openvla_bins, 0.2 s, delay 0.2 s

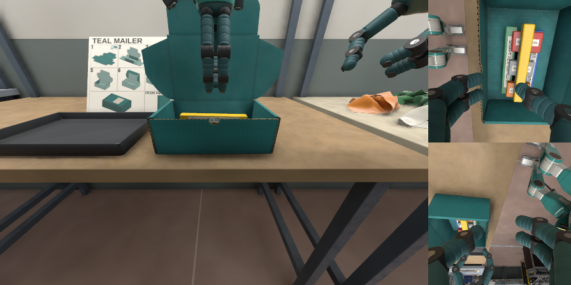R 243 -125 220, -56 78 27, 22 46 -86, 40, tips 0 -29 146, 12 28 146, -12 28 147. L 3 -115 266, 1 88 48, 0 -48 88, 39, tips 0 29 145, 12 -28 146, -12 -28 147. Base. Head 0 28. Camera 964, 0 -88 -47

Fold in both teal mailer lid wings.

128 128 128 128 128 128 82 128 128 128 128 128 128 128 128 128 128 128 128 128 128 128 80 128 128 128 128 128 128 128 128 128 129 128 128 128 128
